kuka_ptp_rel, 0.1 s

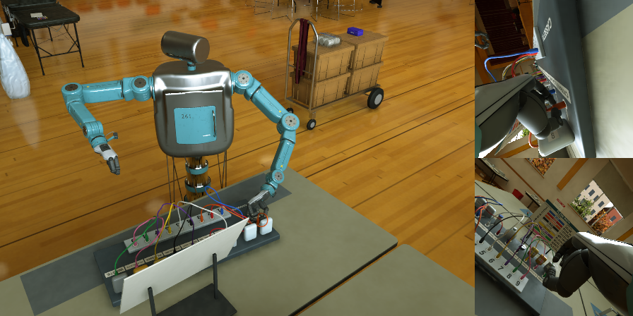R joints 58 91 -65 119 76 -21 10, 471 -352 293, 34 16 -93, 84 39 38, 6, tips 18 32 106, 18 62 108, 6 44 74. L joints 48 46 -81 75 14 10 -23, 567 222 50, 84 -1 -54, 1 100 -1, 1, tips 17 -36 106, 18 -58 109, 7 -45 63. Torso joints 388. Base. Camera 1916 -101 1244, -84 14 -53, 17 99 0

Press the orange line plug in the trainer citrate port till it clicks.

R: GRIP(5.7)
L: PTP_REL {A1 -0.14, A2 -0.25, A3 0.12, A4 -0.24, A5 -0.03, A6 0.02, A7 -0.10}
L: GRIP(0.0)
